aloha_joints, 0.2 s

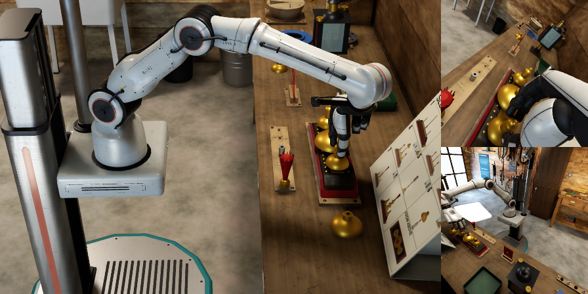R joints 23 40 64 0 109 -150, 661 -125 127, 1 0 -100, 5 100 0, 30, tips 21 41 176, 34 92 178, 9 92 178, -14 57 94, -31 55 84. Torso joints 440. Base. Camera 326 -1452 1040, 1 82 -57, 100 -2 -1
[0.400, 0.701, 1.124, -0.008, 1.900, -2.614, 0.22, 0.021, 0.041, 0.176, 0.034, 0.092, 0.178, 0.009, 0.092, 0.178, -0.014, 0.057, 0.094, -0.031, 0.055, 0.084, 0.440, 0.000, 0.000, 0.000]

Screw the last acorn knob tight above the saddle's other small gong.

[0.401, 0.704, 1.121, -0.009, 1.902, -2.607, 0.21, 0.021, 0.042, 0.176, 0.034, 0.091, 0.178, 0.009, 0.091, 0.178, -0.014, 0.057, 0.093, -0.030, 0.056, 0.084, 0.440, 0.000, 0.000, 0.000]
